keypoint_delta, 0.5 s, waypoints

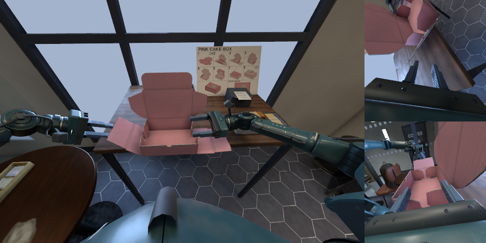R 48 347 357, -99 8 -7, -7 -4 100, 77. L -295 348 334, 68 59 43, -48 80 -35, 34. Base. Head -6 42. Camera 1263, 0 67 74, 100 0 0

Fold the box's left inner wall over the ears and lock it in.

R501507499501505497500506506 L575488520464512522484521505 B500500500
